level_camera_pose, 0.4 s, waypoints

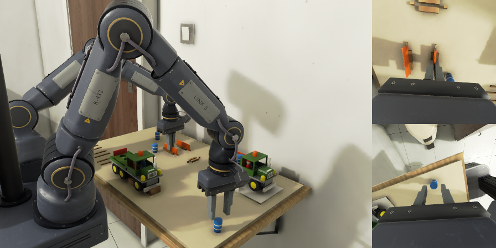R 96 459 647, 0 100 0, -89 0 -46, 36. L -52 495 1141, 1 100 0, -74 0 -67, 3. Base. Camera 531, 1 33 95, 100 -2 0
R524615412500600500411500454036 L487624535501600500426500433003 B500500500

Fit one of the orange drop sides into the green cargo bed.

L485613533501600500426500433000
